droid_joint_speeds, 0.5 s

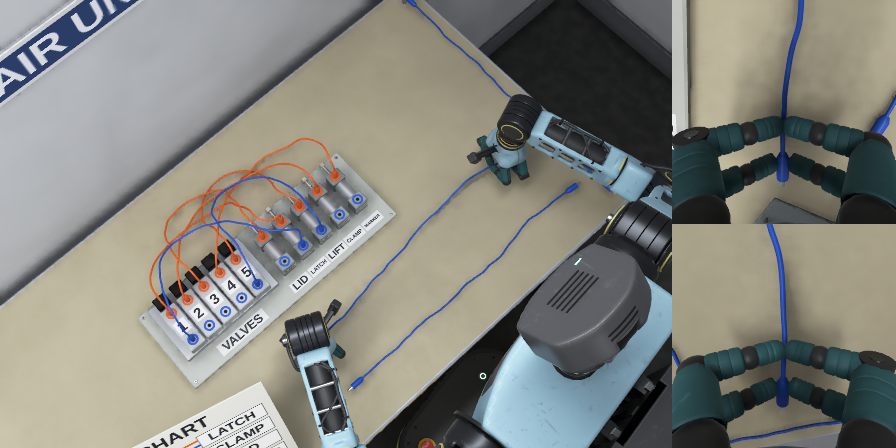R joints -9 41 3 110 43 -96 35, 377 -370 32, 3 3 -100, 91 -40 1, 0, tips 19 -6 109, 19 7 109, -19 10 108, -19 -13 108. L joints 13 25 -28 107 30 -102 39, 421 178 32, 4 -4 -100, -99 -11 -4, 0, tips 19 6 109, 19 -7 109, -19 -12 108, -19 11 108. Torso joints 809. Base. Camera 130 343 1703, 24 -22 -94, -76 -64 -4

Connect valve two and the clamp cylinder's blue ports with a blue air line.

[-0.25, -0.07, 0.39, 0.26, 0.28, 0.14, -0.23, 1.00, 0.000, 0.000, 0.000, 0.000, 0.000, 0.000, 0.000, 0.000, 0.000, 0.000, 0.000, 0.000, -0.34, 0.05, 0.19, 0.52, -0.20, 0.40, 0.27, 1.00, 0.000, 0.000, 0.000, 0.000, 0.000, 0.000, 0.000, 0.000, 0.000, 0.000, 0.000, 0.000, 0.000, 0.000, 0.000, 0.000]
